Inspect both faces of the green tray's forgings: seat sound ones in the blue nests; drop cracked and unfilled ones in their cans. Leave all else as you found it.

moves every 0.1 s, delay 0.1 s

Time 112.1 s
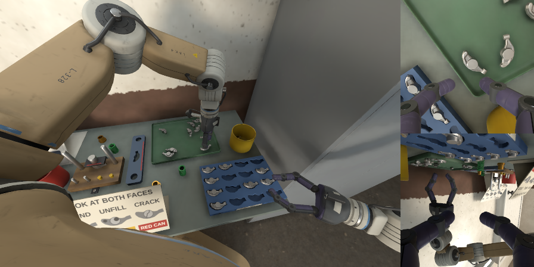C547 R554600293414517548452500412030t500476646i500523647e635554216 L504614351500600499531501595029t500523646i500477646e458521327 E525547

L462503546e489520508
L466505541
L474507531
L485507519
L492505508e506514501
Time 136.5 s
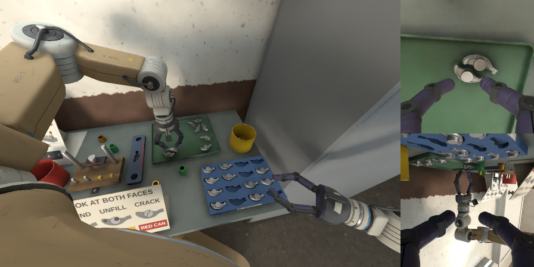C547 R554600293414517548451500413028t500477646i500522647e635554216 L469623344500600500405500468030t500524646i500477647e423529331 E525547

L503505500500500500500
L507501502
L511498503
L512498503
L511499502
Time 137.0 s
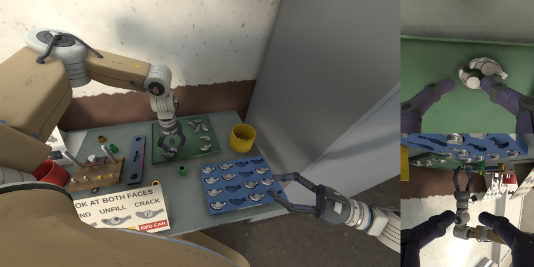C547 R554600293414517548451500413028t500477646i500522647e635554216 L473625346500600500405500468030t500524646i500477647e428530332 E525547

L511499502
L509499502
L508499502
L505499501
L502498501
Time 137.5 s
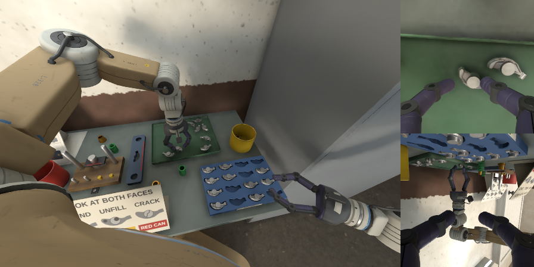C547 R554600293414517548451500413028t500477646i500522647e635554216 L478625347500600500405500468030t500524646i500477647e432531332 E525547

L498498499
L495498497
L495499497
hold
hold
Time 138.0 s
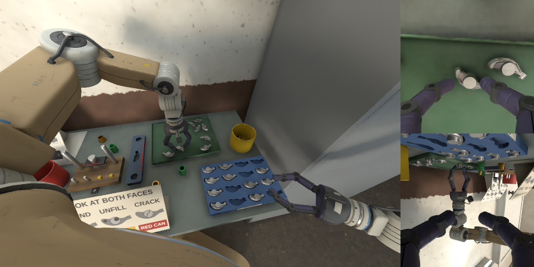C547 R554600293414517548451500413028t500477646i500522647e635554216 L477625347500600500405500468030t500524646i500477647e431531332 E525547

hold
L500499498500494500500
L500500498500489500500
L500503498500491500500
L500505499500496500500t500495500i500506500
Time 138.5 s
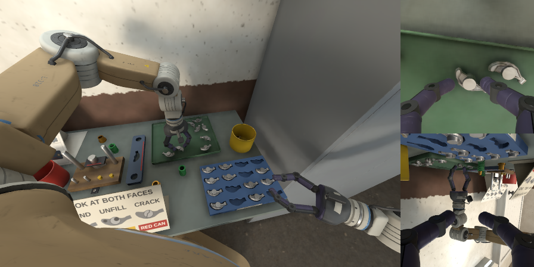C547 R554600293414517548451500413028t500477646i500522647e635554216 L477625346500600500409500459030t500524646i500477647e431532332 E525547

L499505499
Lt500495500i500506500
L499500499t500495500i500506499e503498500
Lt500498499i500504498
Lt500495498i500510496
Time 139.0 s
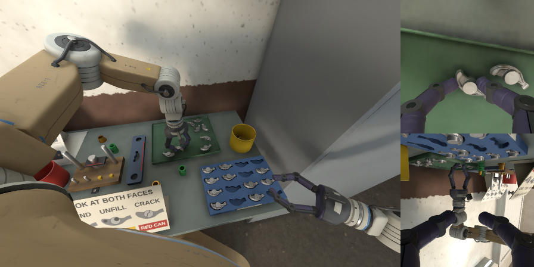C547 R554601293414517548451500413028t500477646i500522647e635554216 L477628346500600500409500458020t500519646i500482647e432532332 E525547

Lt500491496i500515494
L499497499t500489496i500516494
L499490499
L500482499500501500500
L502477497499504498500
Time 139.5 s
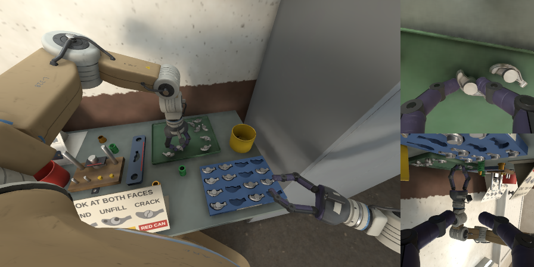C547 R554601293414517548451500413028t500477646i500522647e635554216 L477624346500600500409500459018t500518646i500484646e431530332 E525547

L506475493498509496500
L512475487497519492500
L518475481497528488500
L523475477498535485500
L525476475498538483500e488493497
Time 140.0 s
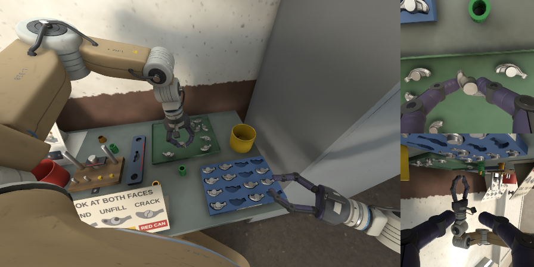C547 R554601293414517548451500413028t500477646i500522647e635554216 L485612339515599493401515495018t500518646i500484646e425525331 E525547

L526477475500538481500e487496497
L526478474502538479500e487500497
L526480474504537478500e487503498
L526480474506537477500e491504498
L526482475508535476500e491506499
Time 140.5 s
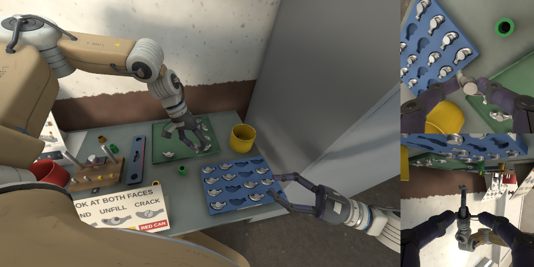C547 R554601293414517548451500413028t500477646i500522647e635554216 L500601326540589480430544557018t500518646i500484646e419524329 E525547

L526482475510534475500
L524484476511530476500
L522486478511526477500
L518488483509520481500
L511492488506514487500
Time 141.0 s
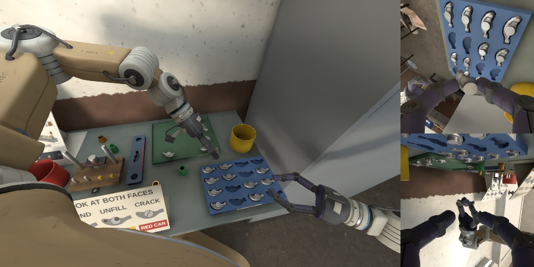C547 R554601293414517548451500413028t500477646i500522647e635554216 L513594315560574470487547587018t500518646i500484646e416529329 E525547

L505495493503507493500
hold
hold
hold
L502502497505503502500
